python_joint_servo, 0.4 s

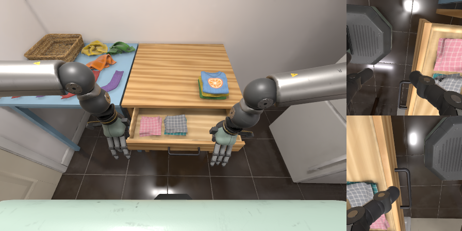R joints 109 46 -124 136 -60 -10 -4, 380 -177 883, 9 10 -99, -100 2 -8, 80, tips 0 -16 145, 23 88 140, 0 82 143, -23 88 140. L joints 103 52 -111 132 -71 1 -11, 389 196 909, -1 -10 -99, 100 0 -1, 49, tips 0 16 145, 23 -77 145, 0 -51 146, -23 -77 145. Torso joints 724. Base. Head 0 54. Camera 125 0 1440, 58 0 -81, 0 -100 0
right.servo_j([1.894, 0.797, -2.158, 2.376, -1.053, -0.167, -0.075])
right.gripper.move(0.080)
right.move_thumb(0.000, -0.016, 0.145)
right.move_index(0.023, 0.088, 0.140)
right.move_middle(0.000, 0.082, 0.143)
right.move_ring(-0.023, 0.088, 0.140)
left.servo_j([1.800, 0.900, -1.929, 2.305, -1.245, 0.011, -0.193])
left.gripper.move(0.049)
left.move_thumb(0.000, 0.016, 0.145)
left.move_index(0.023, -0.077, 0.145)
left.move_middle(0.000, -0.051, 0.146)
left.move_ring(-0.023, -0.077, 0.145)
torso.move(0.724)
base.move(0.000, 0.000, 0.000)
head.move(0.001, 0.950)

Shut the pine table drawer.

right.servo_j([1.874, 0.789, -2.159, 2.385, -1.041, -0.207, -0.064])
right.gripper.move(0.072)
right.move_thumb(0.000, -0.013, 0.145)
right.move_index(0.023, 0.103, 0.129)
right.move_middle(0.000, 0.071, 0.147)
right.move_ring(-0.023, 0.102, 0.129)
left.move_index(0.023, -0.078, 0.145)
left.move_middle(0.000, -0.050, 0.146)
head.move(0.003, 0.950)
